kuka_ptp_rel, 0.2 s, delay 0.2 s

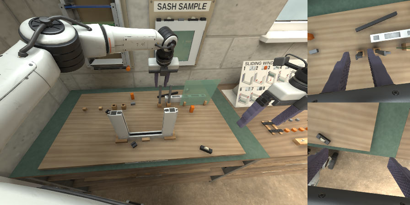R joints 107 63 -99 105 99 -94 27, 441 -329 231, 0 0 -100, 24 -97 0, 128. L joints 103 6 -110 58 -85 74 -114, 640 62 205, 29 7 -95, 24 -97 0, 38. Torso joints 358. Base. Head 10 46. Camera 149 14 568, 69 12 -72, 18 -98 0

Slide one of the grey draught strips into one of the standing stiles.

L: GRIP(0.0)
